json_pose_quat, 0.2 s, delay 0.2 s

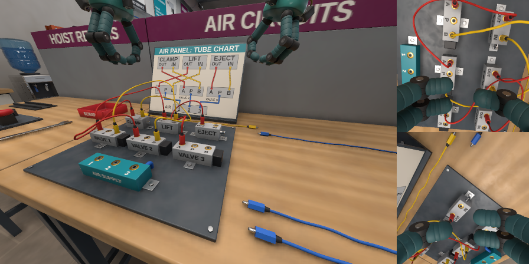R 572 -152 1069, 10 24 -97, -92 -36 -18, 20, tips 0 -19 129, 12 18 131, -12 18 130. L 554 174 1065, 2 2 -100, 97 -25 1, 20, tips 0 19 130, 12 -18 131, -12 -18 131. Base. Head 0 26. Camera 200 0 1058, 90 0 -43, 0 -100 0
{"right": {"position": [0.572, -0.152, 1.069], "rotation": [0.126, -0.824, 0.552, 0.026], "gripper": 0.020, "thumb": [0.000, -0.019, 0.129], "index": [0.012, 0.018, 0.131], "middle": [-0.012, 0.018, 0.130]}, "left": {"position": [0.554, 0.174, 1.065], "rotation": [0.003, -0.792, -0.611, -0.013], "gripper": 0.020, "thumb": [0.000, 0.019, 0.130], "index": [0.012, -0.018, 0.131], "middle": [-0.012, -0.018, 0.131]}, "base": [0.000, 0.000, 0.000], "head": [0.001, 0.449]}

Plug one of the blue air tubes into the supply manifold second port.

{"right": {"position": [0.611, -0.239, 1.070], "rotation": [0.037, -0.868, 0.495, -0.007], "index": [0.012, 0.019, 0.130], "middle": [-0.012, 0.019, 0.130]}, "left": {"position": [0.557, 0.164, 1.070], "rotation": [0.039, -0.805, -0.591, -0.024], "thumb": [0.000, 0.020, 0.129]}, "base": [0.000, 0.000, 0.001]}
